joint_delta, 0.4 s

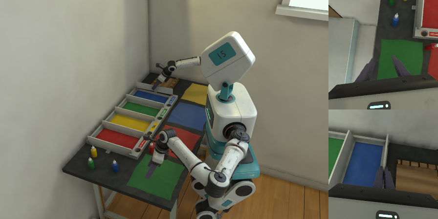R joints 60 101 -73 98 78 -48 30, 437 -643 875, 49 -23 -84, -42 -91 0, 5. L joints 100 62 -88 119 -95 84 -134, 474 254 959, 34 -6 -94, -18 -98 0, 64. Torso joints 305. Base. Camera 454 1217 2058, -4 -80 -60, -100 5 1

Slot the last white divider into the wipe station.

R499496498494498508501495 B500500500
